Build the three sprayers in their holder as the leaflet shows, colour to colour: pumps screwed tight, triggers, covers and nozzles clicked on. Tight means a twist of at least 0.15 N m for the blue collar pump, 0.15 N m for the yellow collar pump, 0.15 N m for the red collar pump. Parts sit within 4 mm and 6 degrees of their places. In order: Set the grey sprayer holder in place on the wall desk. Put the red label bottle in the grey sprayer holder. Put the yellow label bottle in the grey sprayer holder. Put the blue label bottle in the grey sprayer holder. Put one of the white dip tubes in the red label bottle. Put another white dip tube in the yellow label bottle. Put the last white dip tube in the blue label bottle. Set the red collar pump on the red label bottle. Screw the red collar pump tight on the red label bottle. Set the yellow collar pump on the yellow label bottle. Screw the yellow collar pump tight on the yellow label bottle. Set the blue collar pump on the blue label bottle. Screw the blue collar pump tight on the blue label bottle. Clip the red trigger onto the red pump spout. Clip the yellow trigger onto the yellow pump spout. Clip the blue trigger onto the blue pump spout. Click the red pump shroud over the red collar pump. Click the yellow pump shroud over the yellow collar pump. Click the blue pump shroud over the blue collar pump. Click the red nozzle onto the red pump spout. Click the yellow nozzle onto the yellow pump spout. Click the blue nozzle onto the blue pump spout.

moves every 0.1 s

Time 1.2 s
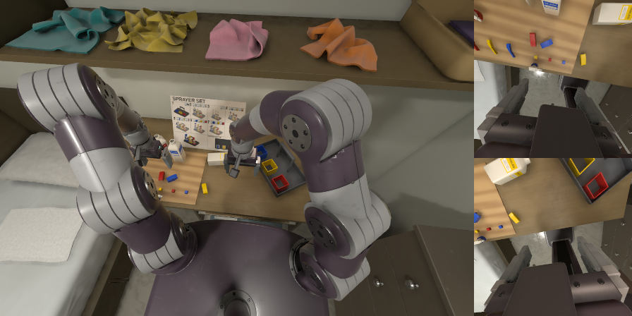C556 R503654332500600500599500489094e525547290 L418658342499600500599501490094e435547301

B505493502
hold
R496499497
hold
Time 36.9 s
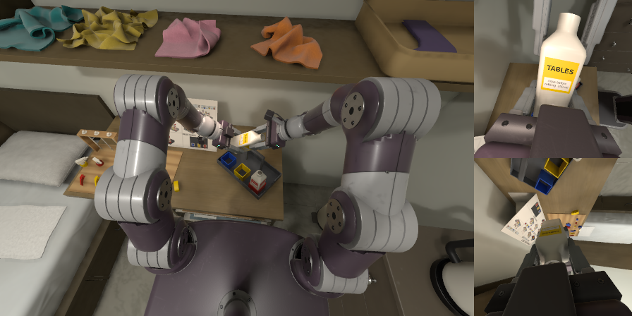C556 R513638358431568526490527404055e551548297 L504651363572569511490526404060e459557313

hold
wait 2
L500499499500500500523
hold
R500499499
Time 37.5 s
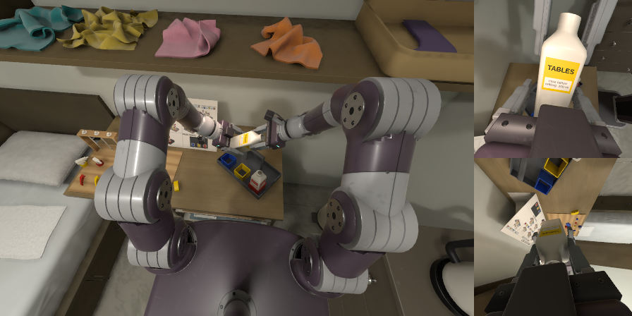C556 R513638358431567526490527404055e551548297 L504651363572569511490526404083e459557313

hold
R503496498 L495494498
R510489495 L485485497
R514485493501500499500 L477480495498498501500
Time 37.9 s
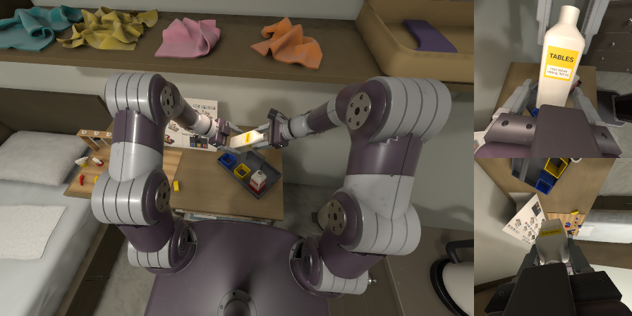C556 R516635357431567526490527404055e552547295 L499647362572569511491526404083e457555311

R515486493501499497500 L473480493493494503500
R511493496501497495500 L465487490487487507500
R504503502501495493500 L455497487481481511500
R496515506502493489500 L448505484478476512500
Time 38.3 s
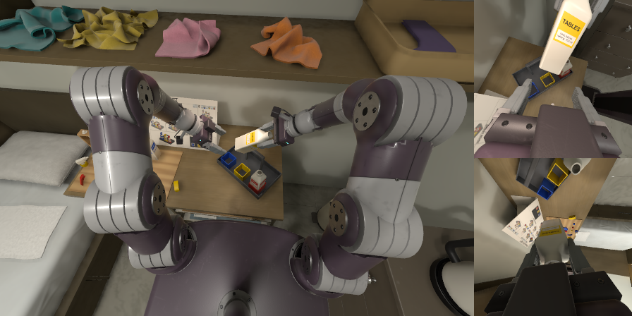C556 R519634357435572524496529404055e553545294 L485643359563577511507508401083e452549305

R491526509503491484500 L444511483477472514500
R486534510503487480500 L443515480478469515500
R484539512503484478500 L442516479480468516500
R483541513503482476500 L442516479482467517500
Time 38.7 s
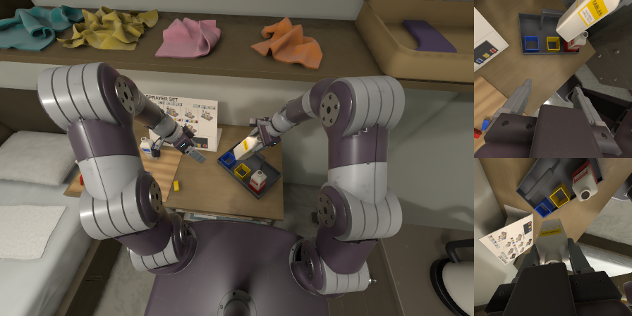C556 R513651362457589515528529408055e546551303 L457650349539592507557482420083e447546300

R483543512501480476500 L443517479484466517500
R484543511499480477500 L443517479487465517500
R485544510498480478500 L443516480489465518500
R489539507498481481500 L448514481492468517500
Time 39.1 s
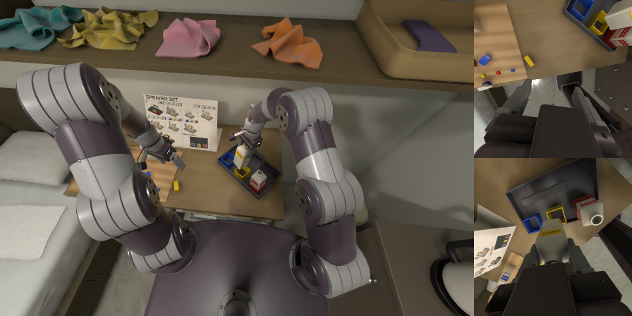C556 R507670367488599504562511422055e531565315 L432657340514599503593488464083e442545299

R495530503498485485500 L457510484495473514500
R499520500498491491500 L470506488497481511500
R501512499499496496500 L483503492498489507500
R501506498500498498500 L492501495499494504500
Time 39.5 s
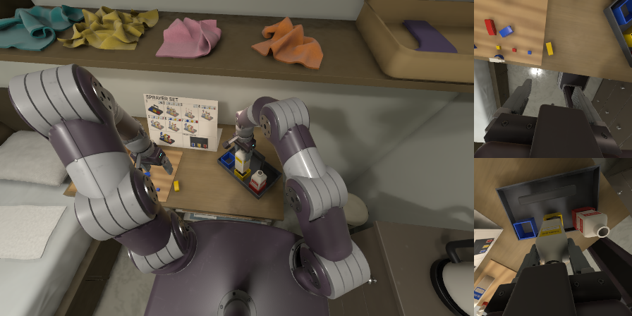C556 R506678368500600500571501430055e525575320 L421660336501600501599499489083e439546299

hold
L500499499
hold
hold
hold
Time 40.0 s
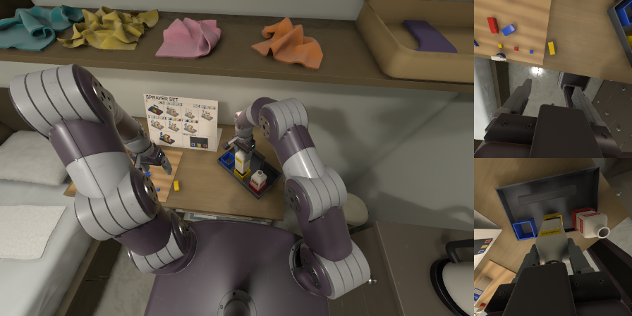C556 R506679368500600501572500430055e524575320 L420660336500600500599500490083e439546299

hold
L502499498
hold
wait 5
R502502498500500501500
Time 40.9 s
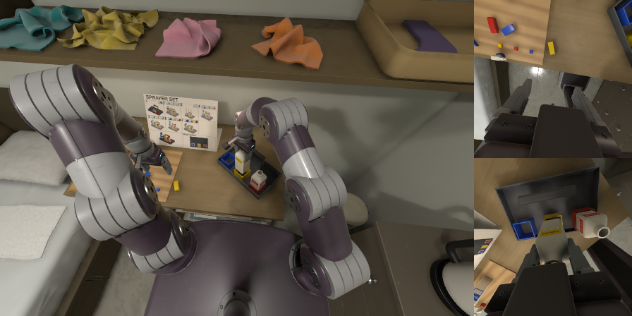C556 R506679368500600501572500430055e524575320 L420660336500600500599500490083e439546299

R503505497499500501500
R503507498
R501508499
R501507499
